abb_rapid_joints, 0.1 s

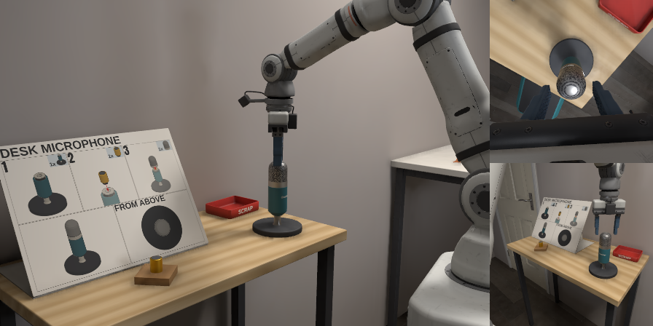R joints 11 21 96 0 63 143, 576 -97 988, 0 0 -100, 44 -90 0, 62. Torso joints 417. Camera -43 1060 1236, 52 -83 -19, -85 -53 0
MoveAbsJ [10.7,21.1,96.1,0.2,62.8,143.1], vmax, fine, tool0;
g_MoveTo 62.0;
Set_torso [416.9];

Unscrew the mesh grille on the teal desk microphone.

MoveAbsJ [10.7,22.4,98.6,0.2,58.9,143.1], vmax, fine, tool0;
